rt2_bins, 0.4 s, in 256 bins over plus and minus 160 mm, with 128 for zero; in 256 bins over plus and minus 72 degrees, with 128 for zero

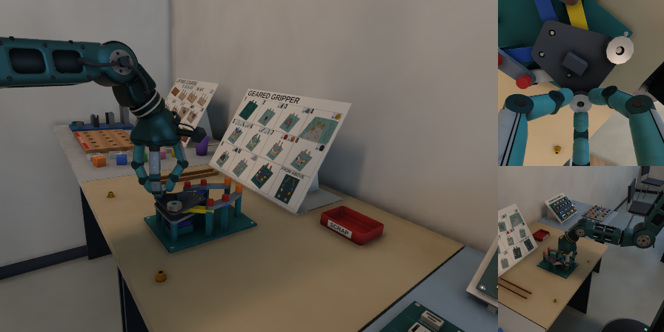R 502 -5 85, 1 -1 -100, -99 15 -1, 21, tips 0 -19 152, 16 9 151, -16 9 152. Base. Camera 203 -489 318, 73 61 -31, 66 -75 7

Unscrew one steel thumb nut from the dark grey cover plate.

0 128 128 130 128 128 109 210 128 119 130 137 134 132 119 134 132 128 128 128
